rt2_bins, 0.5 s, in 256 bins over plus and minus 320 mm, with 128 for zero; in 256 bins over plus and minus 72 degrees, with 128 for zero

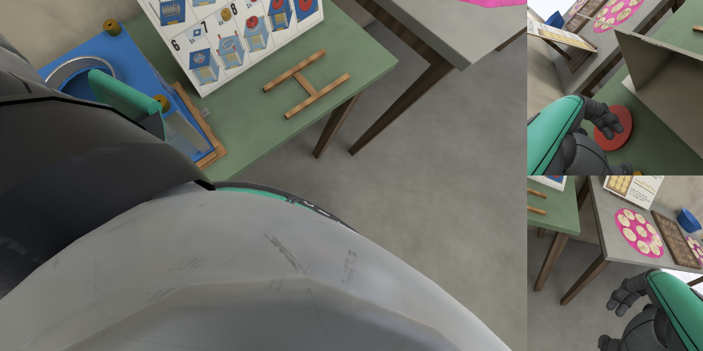R 371 -370 256, -1 1 -100, 87 50 0, 31, tips 15 24 124, 23 70 125, 7 70 125, -10 40 66, -22 39 59. L 522 553 188, 0 -1 -100, -80 61 0, 36, tips 15 -22 124, 23 -72 126, 6 -72 125, -10 -40 66, -21 -39 59. Base. Head 31 69. Camera 112 29 447, 16 19 -97, 50 -86 -8

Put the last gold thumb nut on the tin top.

0 128 128 128 128 128 128 174 128 128 128 128 128 128 128 128 128 128 128 128 128 128 128 140 142 91 128 128 164 161 128 128 128 128 128 128 128 128 128 128 128 128 128 128 128 128 128 128 128 128
